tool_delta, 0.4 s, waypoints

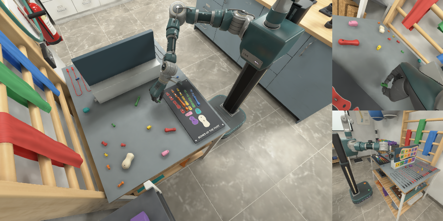R -66 857 547, -1 100 -2, -75 -2 -66, 1, tips 15 34 124, 16 57 125, 6 44 72, -9 40 64, -21 39 58. Base. Camera 1692, -2 88 48, 100 2 0

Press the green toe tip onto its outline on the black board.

R506481471501501445499t501505499i501496499m500500497r499501497l500501497 B500500500
